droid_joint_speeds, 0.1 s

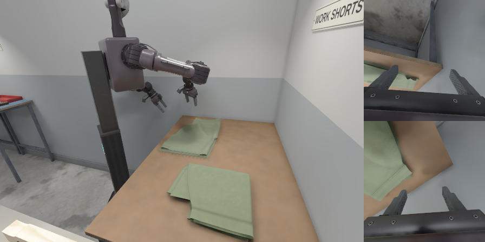R joints 69 34 -81 103 -74 -27 142, 488 -52 147, 27 18 -95, -19 97 13, 75. L joints -30 40 -23 136 -20 -54 33, 323 91 95, 47 -33 -82, 57 82 0, 110. Torso joints 830. Base. Camera -195 -1068 538, 46 79 -40, 85 -52 -4

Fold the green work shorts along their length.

[0.40, -0.06, -0.45, -0.06, 0.08, 0.24, -0.27, 0.32, 0.00, 0.00, 0.02, 0.02, -0.05, -0.02, 0.04, 0.00, -0.009, 0.000, 0.000, 0.00]
